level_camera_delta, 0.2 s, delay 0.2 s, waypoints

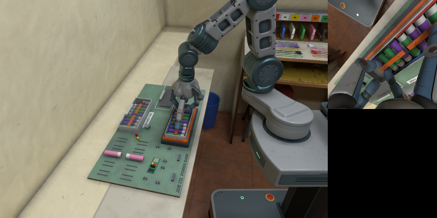R 66 623 857, -3 99 14, -96 -6 27, 14, tips 0 -15 159, 126 0 136, 0 18 158, -20 0 125. Base. Camera 686, -2 59 81, 100 3 0

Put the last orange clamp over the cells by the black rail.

R496495494500500500507t500492497i500500500m500500500r500500500
